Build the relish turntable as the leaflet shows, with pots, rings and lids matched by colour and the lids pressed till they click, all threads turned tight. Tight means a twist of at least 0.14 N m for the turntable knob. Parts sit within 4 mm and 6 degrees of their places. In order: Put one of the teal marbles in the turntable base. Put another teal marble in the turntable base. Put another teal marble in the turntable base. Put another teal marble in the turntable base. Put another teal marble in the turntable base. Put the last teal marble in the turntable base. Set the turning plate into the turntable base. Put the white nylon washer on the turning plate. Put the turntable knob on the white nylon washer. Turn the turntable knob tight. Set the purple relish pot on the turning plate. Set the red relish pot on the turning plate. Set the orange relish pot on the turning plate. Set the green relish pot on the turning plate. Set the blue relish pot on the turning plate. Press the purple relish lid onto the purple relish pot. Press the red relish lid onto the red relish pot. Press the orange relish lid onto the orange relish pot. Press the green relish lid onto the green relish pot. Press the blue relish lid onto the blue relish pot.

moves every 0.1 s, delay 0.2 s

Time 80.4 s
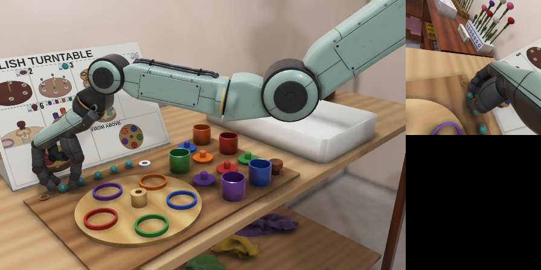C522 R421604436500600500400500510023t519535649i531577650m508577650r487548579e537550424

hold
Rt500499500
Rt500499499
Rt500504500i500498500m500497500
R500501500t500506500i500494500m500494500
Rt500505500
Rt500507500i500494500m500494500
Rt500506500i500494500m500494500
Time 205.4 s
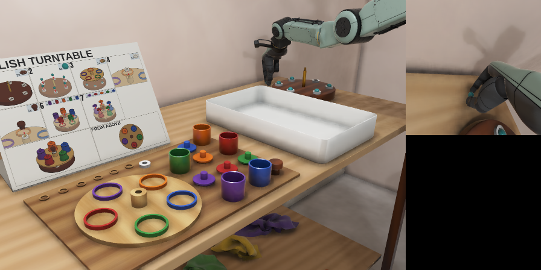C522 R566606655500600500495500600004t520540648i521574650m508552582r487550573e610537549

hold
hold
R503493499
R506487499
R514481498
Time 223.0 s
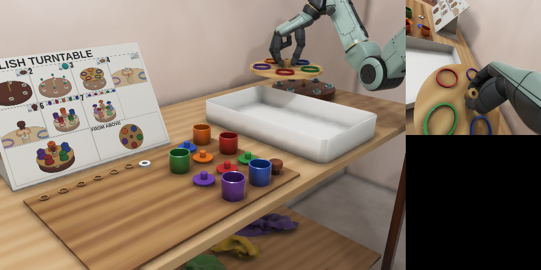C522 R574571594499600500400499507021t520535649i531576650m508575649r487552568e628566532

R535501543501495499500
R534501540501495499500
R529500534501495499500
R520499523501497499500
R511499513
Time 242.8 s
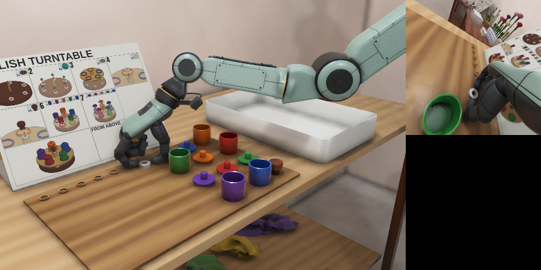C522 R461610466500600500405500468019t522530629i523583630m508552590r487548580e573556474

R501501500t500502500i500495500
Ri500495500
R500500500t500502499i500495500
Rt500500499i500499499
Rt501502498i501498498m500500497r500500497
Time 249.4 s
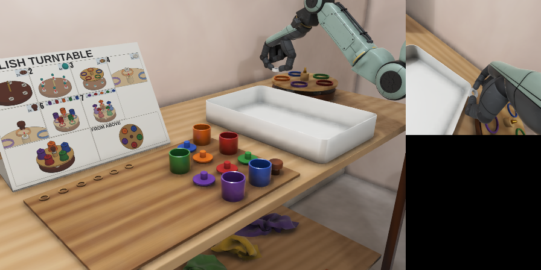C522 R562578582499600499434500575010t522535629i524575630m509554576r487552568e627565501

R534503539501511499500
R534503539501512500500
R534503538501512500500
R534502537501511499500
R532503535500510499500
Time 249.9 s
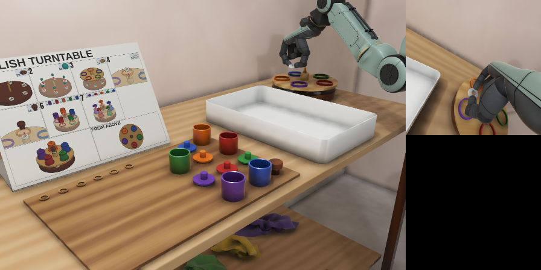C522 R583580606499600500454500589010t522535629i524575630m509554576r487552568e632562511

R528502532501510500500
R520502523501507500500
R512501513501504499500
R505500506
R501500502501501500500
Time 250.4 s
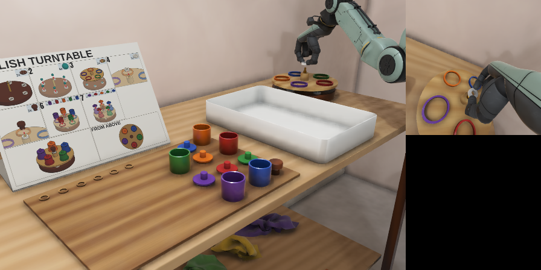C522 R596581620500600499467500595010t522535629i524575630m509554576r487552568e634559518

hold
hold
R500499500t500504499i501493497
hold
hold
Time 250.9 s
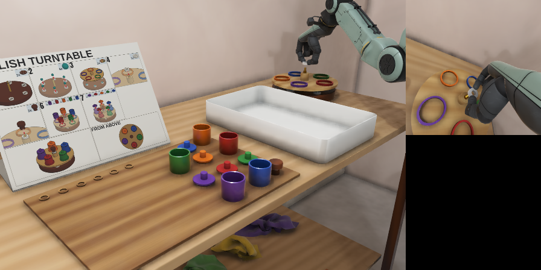C522 R597581621500600500468500595010t522535629i524575630m509554576r487552568e634559518

R500500500
hold
hold
R499504500
R499509500
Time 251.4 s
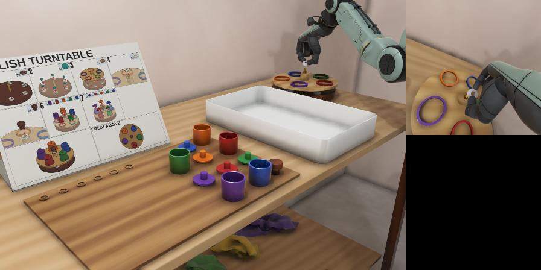C522 R597581621500600500468500595011t522535630i524574630m509554576r487552568e634559518

R499513500
R500515500
R500512500
R500508500
R500506500
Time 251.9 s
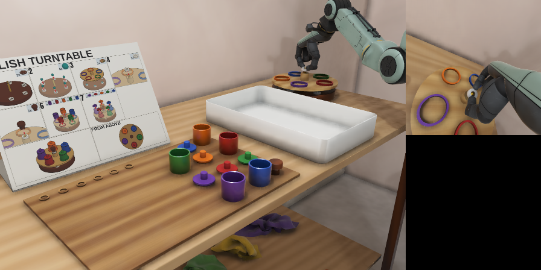C522 R596588621500600500468500595011t522535630i524574630m509554576r487552568e635560517

R500505500t501506497
R500504499
hold
hold
hold
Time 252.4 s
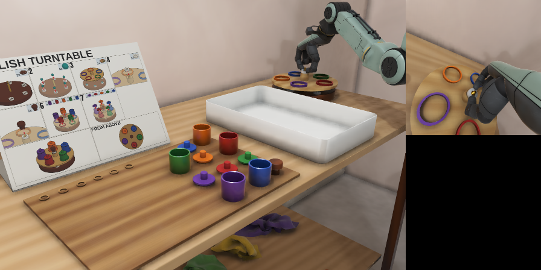C522 R596589621500600500468499595010t523535629i524575630m509554576r487552568e635560516

hold
Rt500502499i501497499
Rt500499500i500499500
Ri500501500
hold
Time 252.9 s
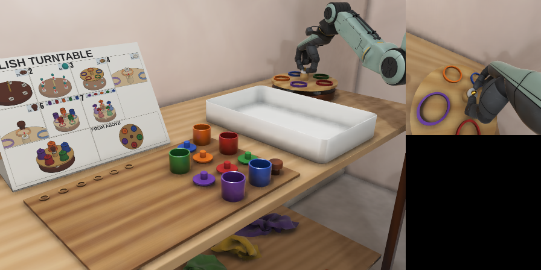C522 R596589621500600500468500595010t523535629i524575630m509554576r487552568e635560516

Rt500498500i500501500
Ri500501500
Rt500494502i499505500m500500501r500500501
Rt500494500i499507499m500499506r500498505
Rt500497500i499505500m500499507r500497508
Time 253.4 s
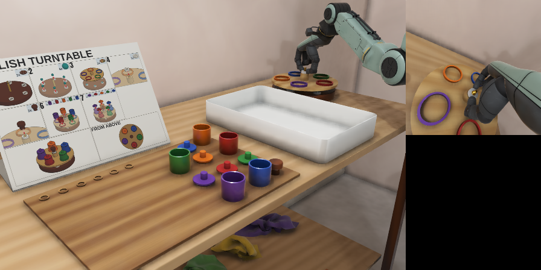C522 R596590621500600500468500595016t523532629i523578631m509554576r487552568e635560516

Rt500501499m499500507r500497508
R500498500m499500507r500499506
R500494500m500499506r500500504
R500486500m500499504r500500502
R500478500
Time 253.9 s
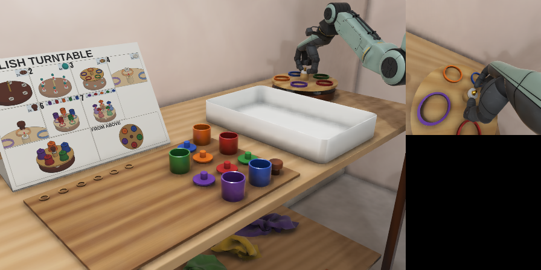C522 R596589621500600500468500595019t522530629i523583631m508553587r487549578e635560516

R500473501m500500501
R500472500
R500476500
R500485500r500500501
R500492500
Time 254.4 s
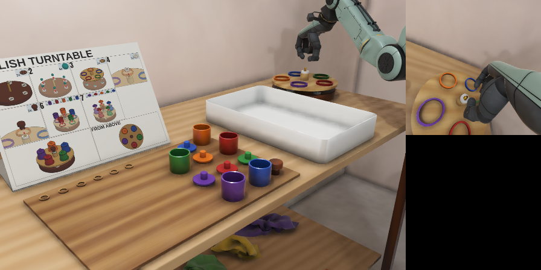C522 R596575621500600501468499595019t523530629i523583631m508552589r487549579e634557520

hold
hold
R500500500
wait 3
Rt500497505i500504507m500500505
Rt500486516i501517517m499502524
Rt499472519i505532518m498526548
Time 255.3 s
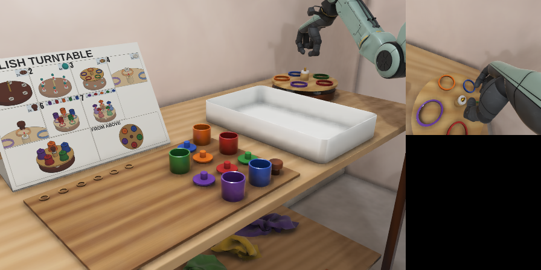C522 R596573621500600500468500595019t523530629i523583631m508552590r487549580e633557521

Rt500466513i507534509m500564551
Rt499472503i506519502m501561532
Rt498485499i504505500m502544509
Ri502503499m501519500
Ri501503499
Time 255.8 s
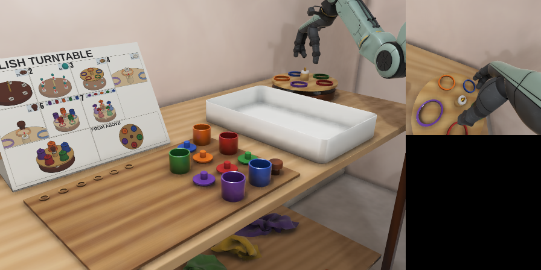C522 R596573621500600500468500595109t522490648i529623650m507613650r487549580e633557521

R500499499t499502501i500499500m500497500
R498499494500499500500t499505501i500493501m500491500
R495500486t499509501i500490501m500488500
R491499474500497500500t500511501i500490500m500489500
R487499463500496500500t500509500i500490499m500489500
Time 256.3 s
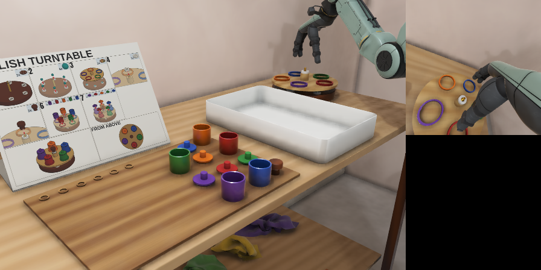C522 R596573619500600500468500595109t519490648i530619650m508618650r487549580e633558520

R484498455500495500500t500506500i500490499m500490500
R483498451499495500500t500503498i500490500m500489500
R482498451499495500500t500503498i500490500m500489500
R482499450499494500500t500506499i500489500m500489500
R482499450499494499500t500509500i500489500m500490500
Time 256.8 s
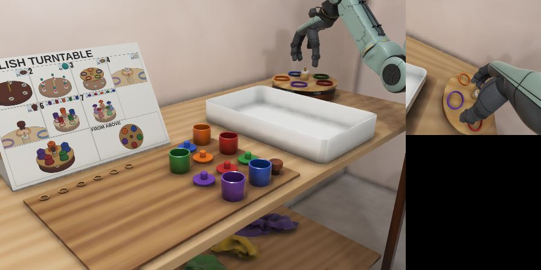C522 R588572597499600501460499592080t519502649i530602650m508600650r487549580e633565504

R482498450499495499500t500510500i500495500m500495500
R482498450498495500500t500511500i500496500m500496500
R482499450498494500500t500511500i500497500
R482499451499494500500t500501500i500499500m500499500
R483499450499494500500t500503500i500497500m500497500r500500498
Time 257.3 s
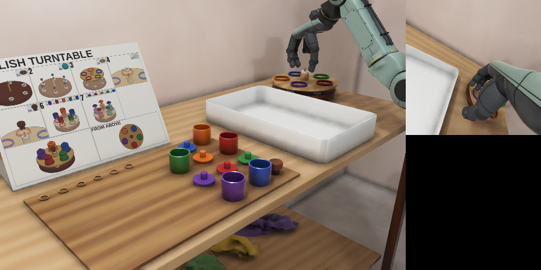C522 R578571569500600501451499587054t519517648i530590650m508589650r487549580e635570489

R483500450499495500500t500501500i500499500m501500500r500500499
R482502450499495500500t500505500
R482504450499494500500t500502500m500501500r500500501
R482506450499494500500t500505500i500498500m500498500r500500499
R482508451498494500500t500502500i501500500m499500500r500500501
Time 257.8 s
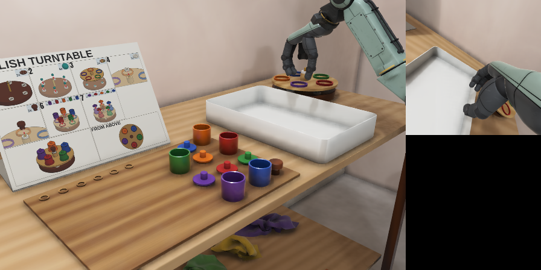C522 R569571541500600501443499582047t519522649i530588650m509588650r487549579e639573477

R482509451498494501500t500503500i500499500m500499500r500500501
R482511451499495501500t500501500i500501500m500501500r500500501
R483512452499495500500
R483513452499494500500m500501500
R483513452499494500500
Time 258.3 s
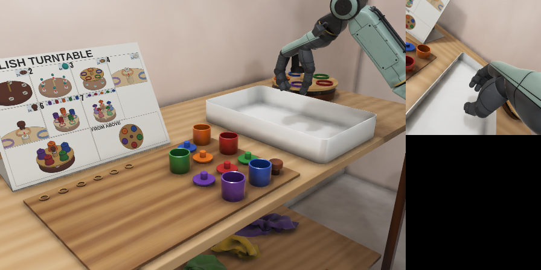C522 R560576514500600501435499576043t520525649i531587650m508587650r487549580e645574469

R483513452499495500500
R483513452499495501500
R483513452499495500500
R483513451499494500500
R482513451498494500500
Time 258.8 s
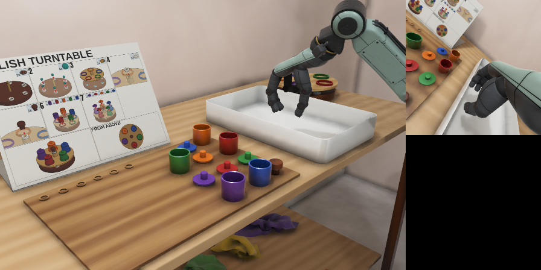C522 R551583487500600501428499569043t520525649i531588650m508588650r487549580e647574468

R482513452498495500500
R484511455499495500500
R486510461499495500500
R489507472t500499500
R494504483499498501500
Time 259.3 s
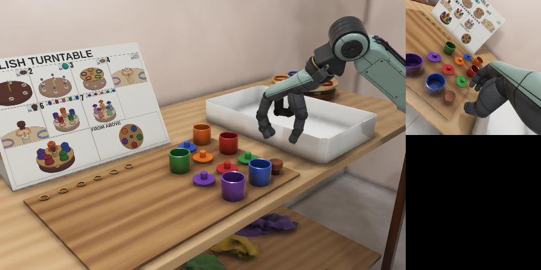C522 R542590461501600501421500561044t520525649i531588650m508588650r487549580e641573465

R497502492
hold
hold
R500500500
hold
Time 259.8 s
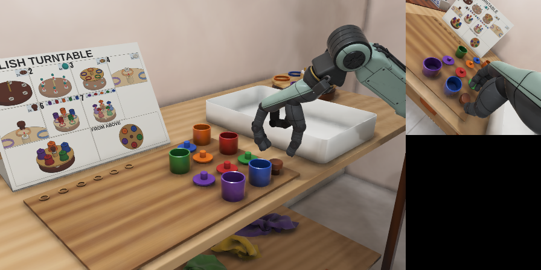C522 R539592455500600500420500559044t520524649i531588650m508588650r487549580e639573464

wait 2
R500503499
R500508499
R500513499
R500517500
R500515500
R500511500
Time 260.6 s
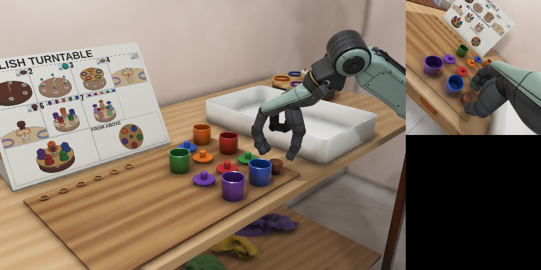C522 R539596454500600500420500559044t520524649i531588650m508588650r487549580e642573465

R500508500
R500506500
R500503500
R500501500
hold
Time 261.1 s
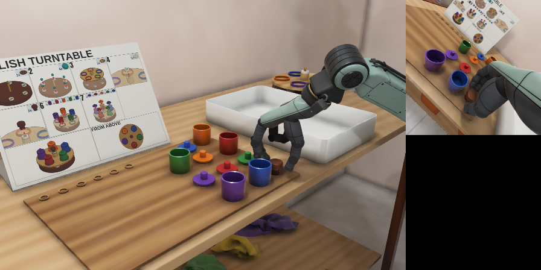C522 R539601454500600500420500559044t520524649i531588650m508588650r487549580e643573465

Rt500503500i500497500m500497500
Rt500507500i500494500m500493500
Rt500510500i500491500m500490500
Rt500511500i500490500m500489500
Rt500510500i500489500m500490500
Rt500501499i500501500m500499499
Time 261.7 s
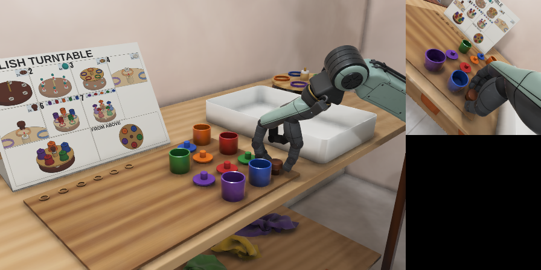C522 R539601454500600500420500559029t520532649i531580650m508580650r487549580e643573465

Rt500506498i499501499m500498498r500500497
Rt501511496i499499498m500496496r500500496
R500498500t500507498i500499499m500496498
R500495500t500507498i500496499m500493498r500500497
R500491500r500500497
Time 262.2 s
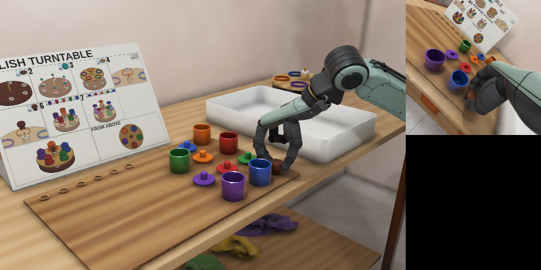C522 R539601454500600500420500559025t520534648i530578649m508579650r487549577e643573465

R500487500r500500497
R500486500t500508499r500500497
R500489500i499498500m499495498r500501497
R500493500
Rt500509498r500501497
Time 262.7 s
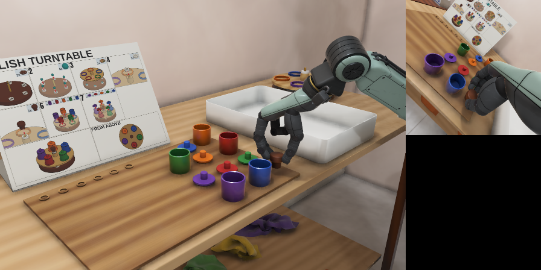C522 R539595454500600500420500559025t520533648i531577649m508578650r487549572e641573465

hold
hold
R501498506500499500500i500497499r500502498
R503495514500497500500
R506490526500495500500
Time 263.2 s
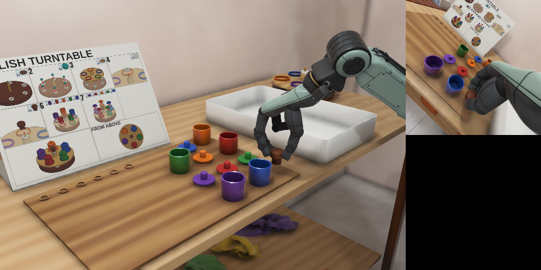C522 R539594454500600500419500559025t520534649i530577650m508578650r487550569e641573465

R508486537500493500500
R510484543500492500500t500510497i500497499m500494498
R511484545500492500500t500512497i500496499m500493498
R510486544500492500500
R510487543501492500500m500492497
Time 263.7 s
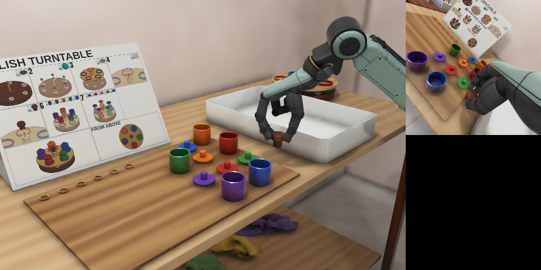C522 R543587473500600499413500549025t520534648i531577649m508578650r487552567e646574468

R510488543501492500500i499496499
R510490544501493500500
R510492544501493500500
R511493544501492500500
R511494544501492500500
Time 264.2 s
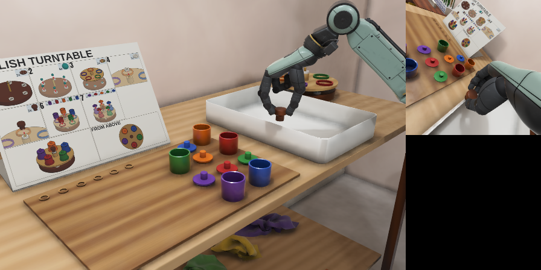C522 R549581497500600499406500535024t520534648i531577649m508578650r487552567e645574470

R512495545501492500500
R513496548500492500500
R513498550500491500500
R513499550501491500500
R514499550501491500500
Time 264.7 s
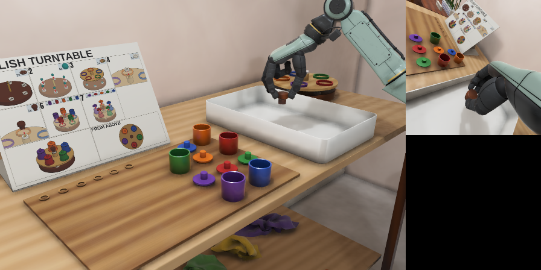C522 R555578523499600499402499519024t520534648i531577649m508578650r487552567e638572479

R515499550501491500500
R515500551500491500500
R515501551500491500500
R516501550501491500500
R516501549501491500500
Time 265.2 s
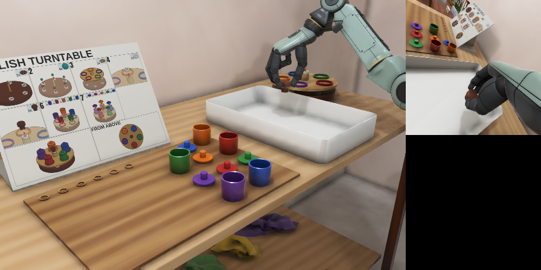C522 R563578551498600499400498500024t520534648i531577649m508578650r487552567e632567498

R516501549501491500500
R517500550501491500500
R519499549500490500500
R520499549500489500500
R521498547501490500500
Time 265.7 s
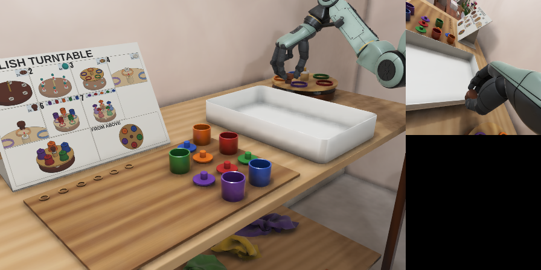C522 R572579579498600499402497482024t520534648i531577649m508578650r487552567e631557520

R522496545501490499500
R522494541501489499500
R522493537501489499500
R522493533502490499500
R522491529502491499500t499511497
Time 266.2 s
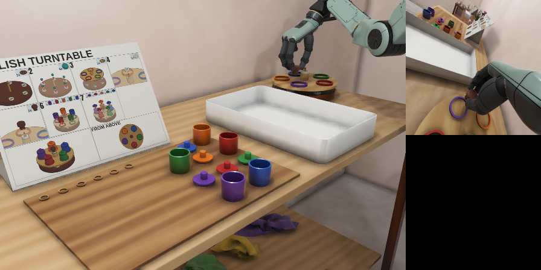C522 R584577604498600498408497461024t520534648i531577649m508578650r487552567e632538543

R520491526501491499500
R516493521501493499500
R511495514501495499500
R506497507501497499500
R503498503t499509498i500497500m500493498
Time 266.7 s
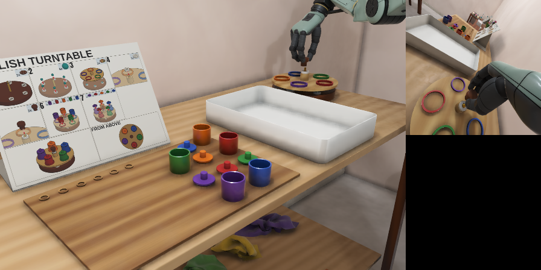C522 R594573618499600499416499446024t519534648i531577649m508578650r487552567e634520556

Rt499508498i500498500m500494498
hold
hold
Rt500508498
hold
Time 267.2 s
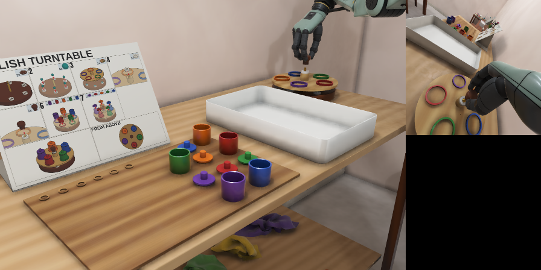C522 R596573620500600500417500445025t519534648i531577650m508578650r487552567e634519557

hold
R500503501499500500500t500510498m500493497
R500507502498500500500t501511498i499497499m500492497
R500509501498500500500i499496499
R500510500t501512497
R500508500
R500505500
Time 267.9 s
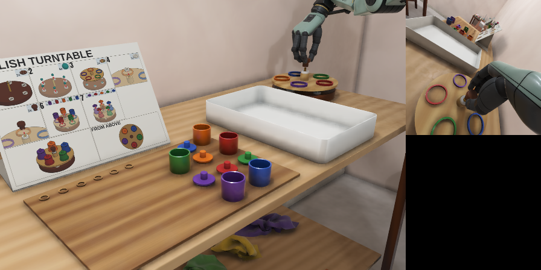C522 R596576620500600497417499445025t519534649i531577650m508578650r487552567e634516558

R500502500
hold
hold
Rt501513497m500491497
Rt501515496i499495498m500490496
Rt501517495i499494498m499489496
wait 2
R500501499500502500500t501515496i499495499m500490496
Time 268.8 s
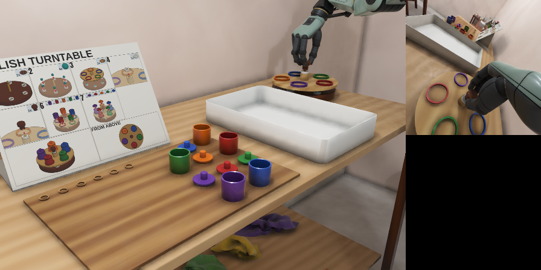C522 R596578620500600498417499445024t519534648i531576649m508578650r487552567e634516558

R500501499500505500500
R500501500500512499500t501513497i499496499m500491497
R500501500500519499500
R500501499500525500500t501512497
R500502500500528500500
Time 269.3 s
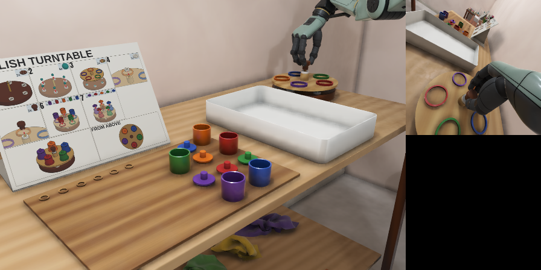C522 R596578620501600498408500460024t519534648i530577650m508578650r487552567e636525554

R500502500500529499500m500492497
R499502500500531499500
R499502500500535499500
R500502500500538499500
R500502500501539499500
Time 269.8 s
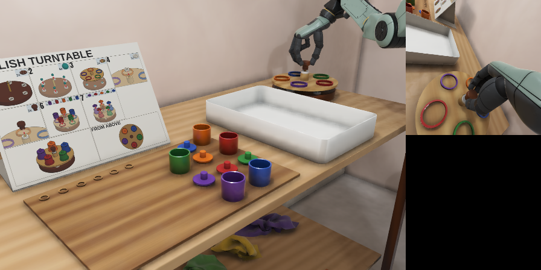C522 R595578620501600497402501518024t519534648i530576649m508578650r487552567e639543540

R499502500501539499500
R500502500500539499500
R500502500500538499500
R500502500500538498500
R500502500500538498500
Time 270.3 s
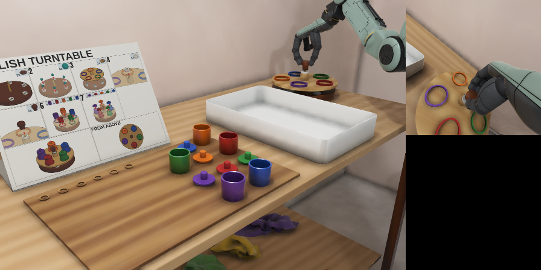C522 R595578620500600497439502579024t520534648i530577649m508578650r487552567e636555525

R500502501501538498500
R500502501501538498500
R500502501500538498500
R500502501500538498500
R501502501500539498500
